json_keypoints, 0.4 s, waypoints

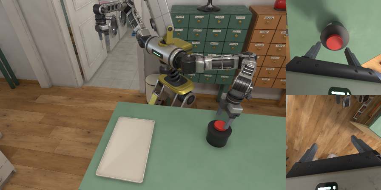R 319 -338 307, 0 0 -100, 0 100 0, 110. L 135 552 145, 15 -9 -98, 49 87 0, 78. Base. Camera 785 892 816, -41 -67 -62, -83 55 -4
{"right": {"points": [319.4, -338.4, 427.2, 319.5, -403.5, 307.3, 319.4, -273.5, 307.2]}, "left": {"points": [116.8, 562.7, 262.9, 158.8, 595.1, 144.6, 111.0, 509.6, 144.8]}, "base": [0.0, 0.0, 0.000]}

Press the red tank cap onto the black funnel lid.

{"right": {"points": [318.6, -338.7, 428.0, 318.6, -403.7, 308.1, 318.5, -273.7, 308.0]}, "left": {"points": [81.3, 526.5, 313.0, 129.2, 570.4, 194.5, 68.7, 462.0, 194.9]}, "base": [-0.6, -0.1, 0.000]}
